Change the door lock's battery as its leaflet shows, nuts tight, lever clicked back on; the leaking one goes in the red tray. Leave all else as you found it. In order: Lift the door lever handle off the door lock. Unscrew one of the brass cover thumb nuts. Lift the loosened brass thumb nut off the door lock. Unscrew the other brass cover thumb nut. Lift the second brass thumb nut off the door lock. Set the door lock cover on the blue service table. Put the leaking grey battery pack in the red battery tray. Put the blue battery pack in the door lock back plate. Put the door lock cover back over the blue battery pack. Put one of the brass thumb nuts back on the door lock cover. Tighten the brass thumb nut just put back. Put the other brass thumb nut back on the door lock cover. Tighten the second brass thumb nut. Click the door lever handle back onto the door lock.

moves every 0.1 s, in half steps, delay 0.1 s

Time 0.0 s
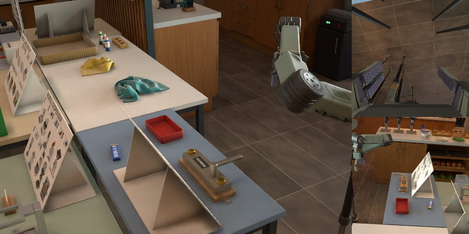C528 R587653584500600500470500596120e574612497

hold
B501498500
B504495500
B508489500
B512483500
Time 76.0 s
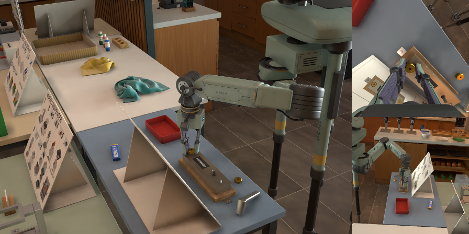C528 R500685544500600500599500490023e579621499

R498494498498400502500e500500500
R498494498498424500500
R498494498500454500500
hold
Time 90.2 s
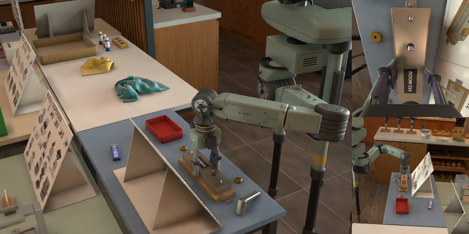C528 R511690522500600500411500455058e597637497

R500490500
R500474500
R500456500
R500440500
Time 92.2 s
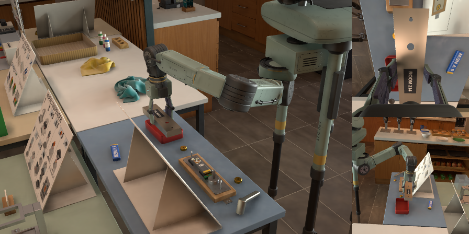C528 R469672583501600500411501455057e527619519

R408510522
R415530489
R433556473
R460582479
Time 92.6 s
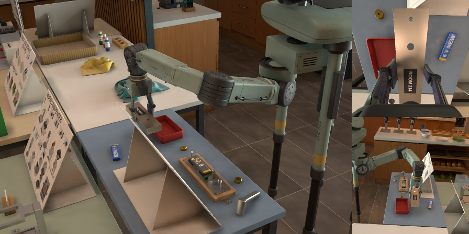C528 R451676586501600500411501455057e517623526

R481588487
R493572493
R499550496
R500534498
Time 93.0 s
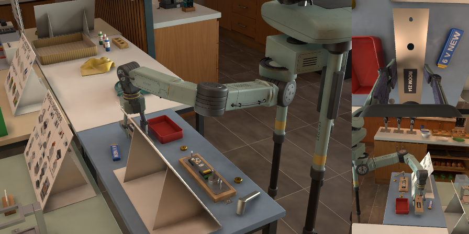C528 R447692584500600500411500455057e515631525

R500520498
R502508498
hold
hold
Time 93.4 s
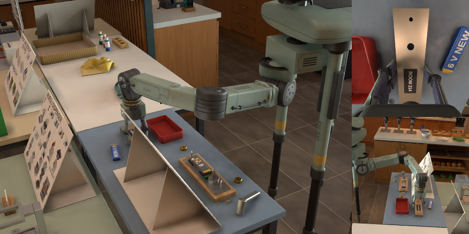C528 R447696584500600500411500455057e515632525

R500500500
R500502500500500500515
hold
hold
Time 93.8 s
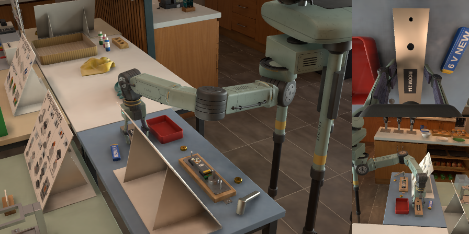C528 R447696584500600500411500455065e515632525

hold
hold
hold
R500488500
R500466500
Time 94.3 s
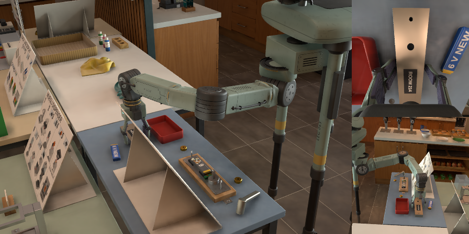C528 R447696584500600500411500455073e515632525

R504438497
R513414492
R533410480
R561426466
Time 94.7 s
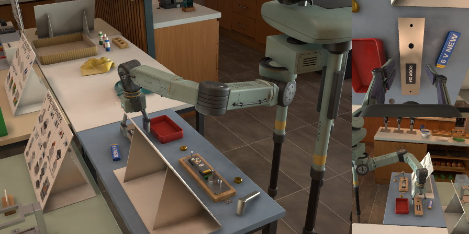C528 R449682583500600500411500455073e519624524

R581456454
R592482445
R594498442
R595502436
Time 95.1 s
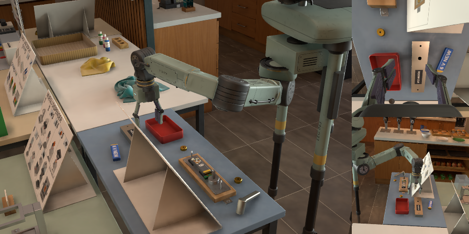C528 R466673573499600500411499455073e537620512

R592502431
R588502429
R583502424
R579502420
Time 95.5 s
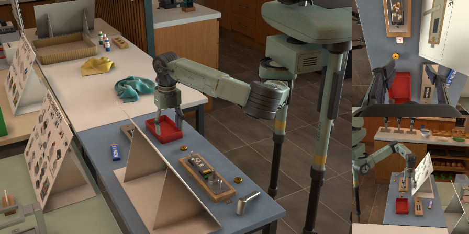C528 R485673558499600500411499455073e559622502

R578502413
R572502411500502498500
R564510414
R555520420
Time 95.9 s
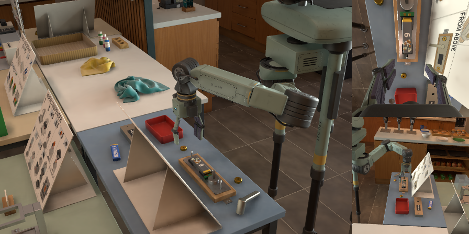C528 R500674540499600500410499455073e581628497

R540530441
R520534470
R505528493
R500514500
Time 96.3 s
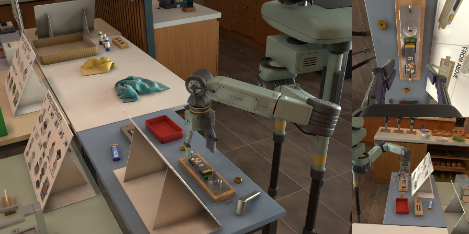C528 R507680530500600500410500456073e590633497

hold
hold
hold
hold
R500520500500498500471
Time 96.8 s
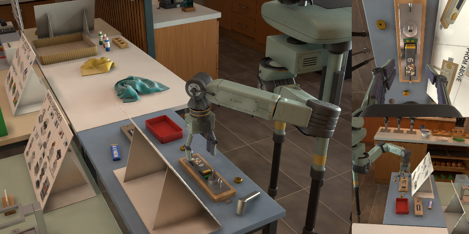C528 R507681530500600500410500456073e590633497

R500540498
R500544498
R500536498
R500520500
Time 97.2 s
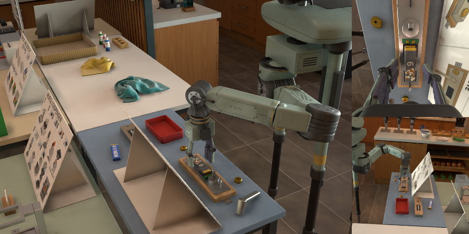C528 R507689530500600500411500455050e590637496

hold
hold
hold
R500500500500500500477
hold
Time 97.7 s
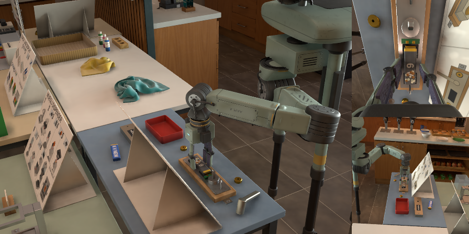C528 R507690530500600500411500455042e590637496

hold
hold
hold
hold
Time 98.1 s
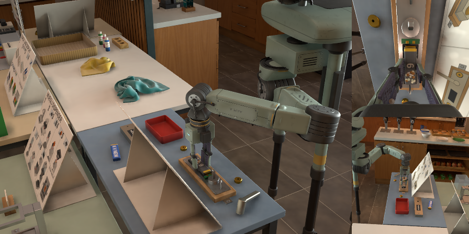C528 R507690530500600500411500455029e590637496

hold
hold
R500490500
R500474500
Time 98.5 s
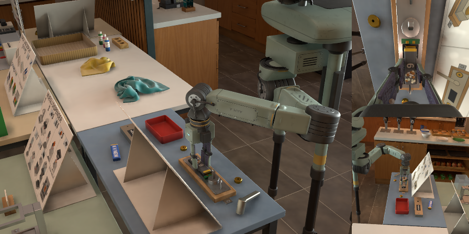C528 R507689530500600500411500455028e590637496

R497452508500500500490
R489432525
R476434547
R464456572
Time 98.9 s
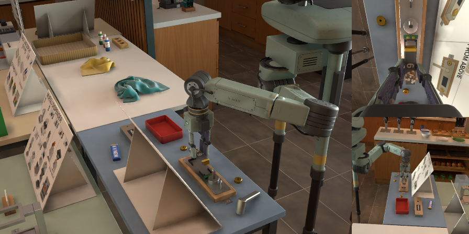C528 R504677535500600500411500455028e585630497

R456478587
R453492595500498500500
R455498595
R455500595
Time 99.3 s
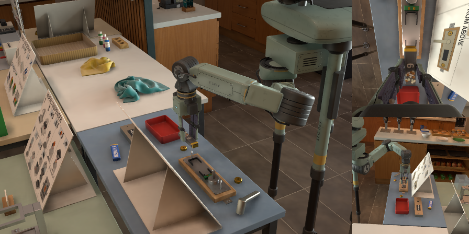C528 R495674554501600499411500454028e566623500

R454500593
R451500595502498502500
R453500595
R455500595
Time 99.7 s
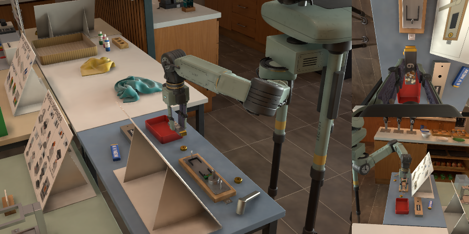C528 R486674574500600499412500453028e546618508

R455500595e409494551
R454502593e402522552
R456512587502498502500e411532549
R464528572
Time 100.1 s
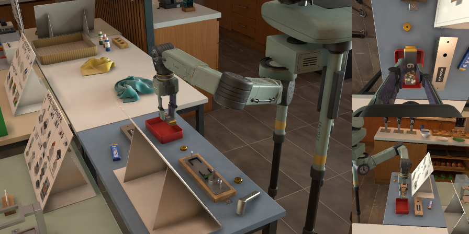C528 R476675594500600500412500453028e526620519

R476536547
R489534521
R497524504
R502510498
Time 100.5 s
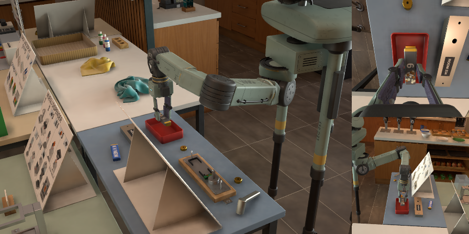C528 R473682601500600500412500452028e520623523

R500502498
hold
hold
hold
R502512500
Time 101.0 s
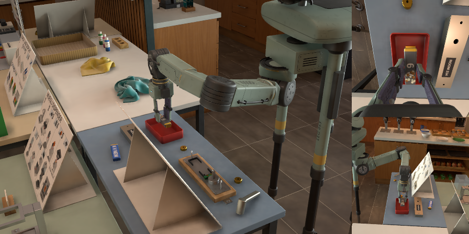C528 R473682600499600500412500452028e520623523

R502526500500500498500
R502534500
R500534500
R500530500
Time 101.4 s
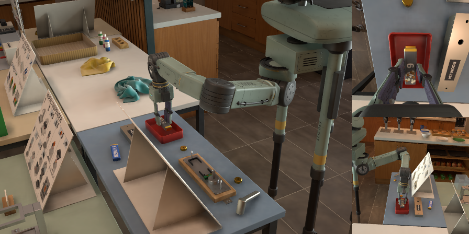C528 R473688600501600500412501452028e519626522

R500528500
R502524500
R500518500
hold
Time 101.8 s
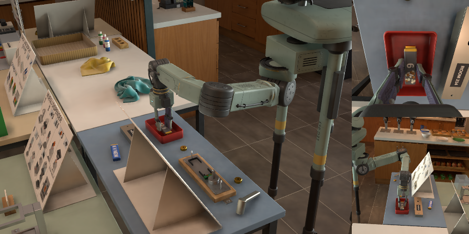C528 R473693600500600500412500452028e519628522

R500502500
hold
hold
R500502500500500500518
hold
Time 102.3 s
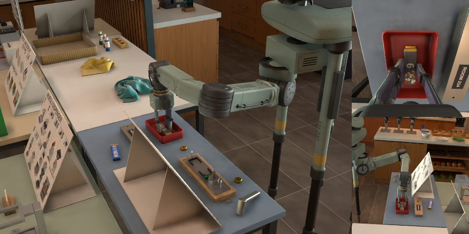C528 R473694600500600500412500452029e519628522

hold
hold
hold
hold
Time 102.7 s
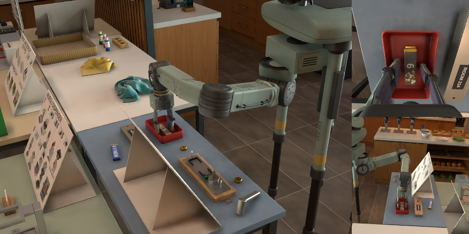C528 R473694600500600500412500452047e519629522

R500488500
R500468500
R495440495
R484416486500502500500
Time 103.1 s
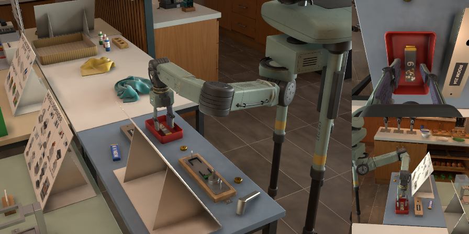C528 R473688600500600500412500452046e520626522

R465416471500506500500
R440440452500510500500
R421466437500514500500
R414488430498516500500
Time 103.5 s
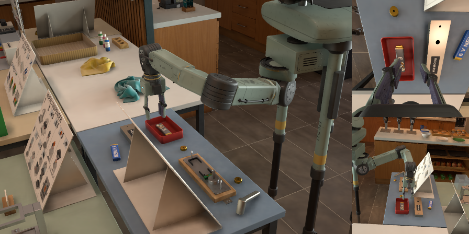C528 R462674591500600501409500458046e521622523

R411498428498516500500
R411502428498514500500
R411504428500514502500
R414510430500514502500
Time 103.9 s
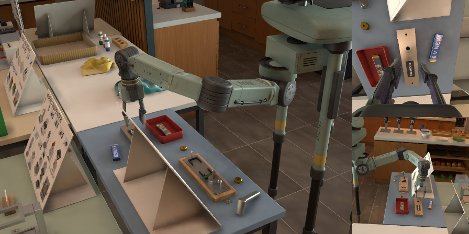C528 R443674576501600501405501468046e517625526

R420524435498514502500
R434542447498512502500
R454552464498508502500
R478548483
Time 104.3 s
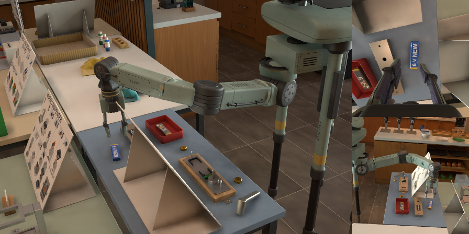C528 R429681565501600500403501476046e511631530

R494532497
R500514500
R500504500
hold
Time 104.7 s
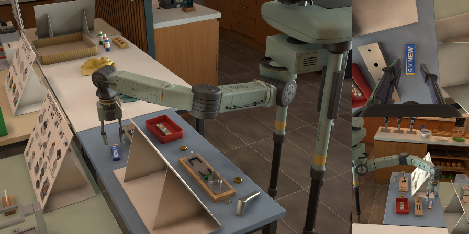C528 R429685564500600500403500476046e511632529

hold
hold
R500512500
R500526500
R500538500
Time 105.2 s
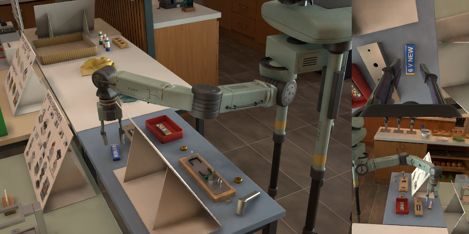C528 R429686564500600500403500477046e511634529

R500540502
R500534500
R500524500
R500512500
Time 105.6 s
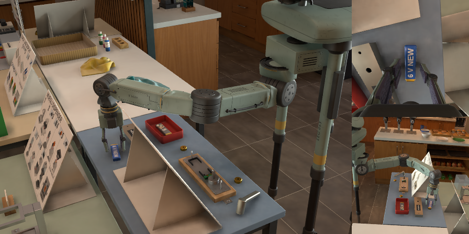C528 R429694564500600500403500476047e511637528

hold
hold
R500502500
R500504500
hold
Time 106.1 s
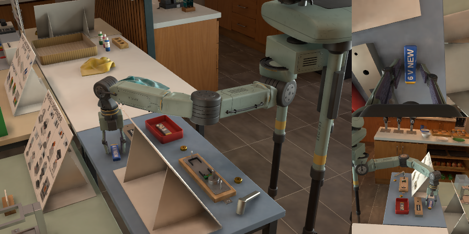C528 R429695565500600500403500476046e511638528

hold
hold
R500500500502500500474
hold
R500500500500500500500
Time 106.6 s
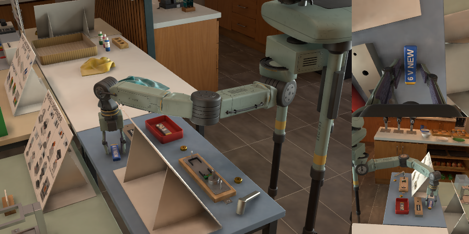C528 R429696565500600500403500476044e511638528

hold
hold
hold
hold
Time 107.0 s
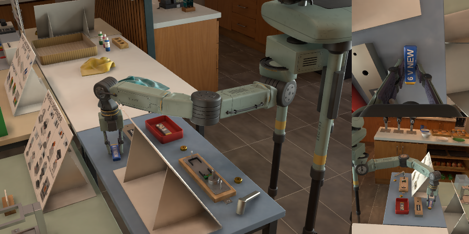C528 R429696565500600500403500476029e511638528

hold
R500490500
R500470500
R504442503500496500500
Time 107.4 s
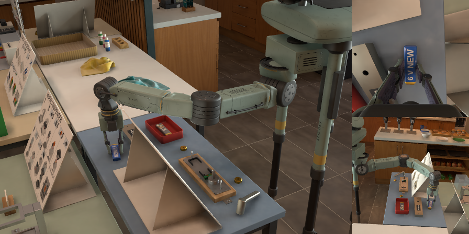C528 R429694565500600500403500476028e511636528

R514416504500488500500
R535414507500468500500
R565428514500438500500
R588458518500416500500
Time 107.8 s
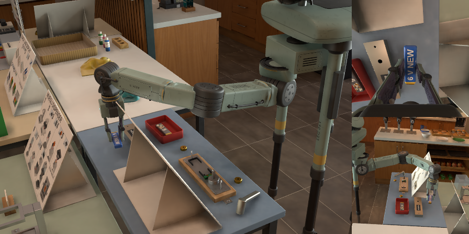C528 R434678566500600500408500460028e516627526

R602482521500404500500
R610496520502396498500
R611500514502392498500
R609500502502390498500
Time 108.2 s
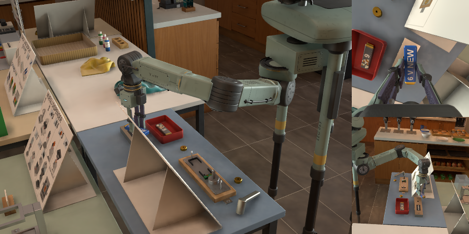C528 R456674570499600499457499410028e531619516

R606500490502386498500e578488458
R600500477503386496500e573522451
R592502462503384496500e583518454
R590502445502380498500e602496463
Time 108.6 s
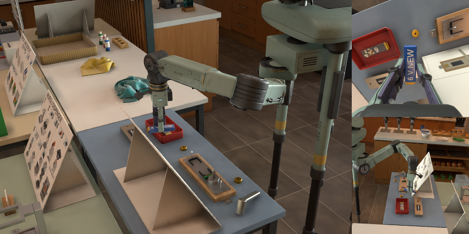C528 R477674567499600500537500407028e548618506

R584500430500382498500e605506465
R575498419500386498500e611506472
R564500410500392498500e611494486
R561502405500394498500e612492494
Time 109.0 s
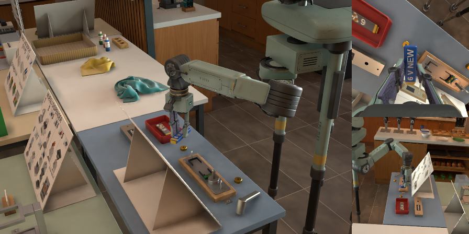C528 R494674551500600500594500467028e572618501

R559508407500398500500e602518493
R549522418500410500500e585524495
R536544438500434498500
R521554464498462498500
